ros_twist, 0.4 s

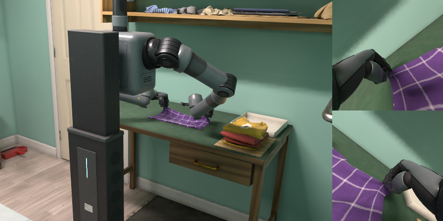R 652 -145 52, 43 0 -90, 90 -1 43, 0, tips 15 50 119, 24 55 124, 6 55 124, -13 51 121. L 679 155 48, 42 0 -91, -91 1 -42, 0, tips 16 -48 120, 24 -56 124, 6 -57 124, -13 -51 121. Base. Camera -1051 -901 637, 82 49 -29, 52 -85 3

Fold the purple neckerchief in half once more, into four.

right_twist: {linear: {x: -0.016, y: 0.000, z: -0.008}, angular: {x: 0.01, y: 0.03, z: 0.00}}
right_gripper: {position: 0.000}
right_thumb: {thumb_x: 0.000, thumb_y: 0.000, thumb_z: 0.000}
right_index: {index_x: 0.000, index_y: 0.000, index_z: 0.000}
right_middle: {middle_x: 0.000, middle_y: 0.000, middle_z: 0.000}
right_ring: {ring_x: 0.000, ring_y: 0.000, ring_z: 0.000}
left_twist: {linear: {x: -0.014, y: 0.003, z: -0.006}, angular: {x: 0.01, y: 0.03, z: 0.00}}
left_gripper: {position: 0.000}
left_thumb: {thumb_x: 0.000, thumb_y: 0.000, thumb_z: 0.000}
left_index: {index_x: 0.000, index_y: 0.000, index_z: 0.000}
left_middle: {middle_x: 0.000, middle_y: 0.000, middle_z: 0.000}
left_ring: {ring_x: 0.000, ring_y: 0.000, ring_z: 0.000}
cmd_vel: {linear: {x: 0.000, y: 0.000}, angular: {z: 0.000}}
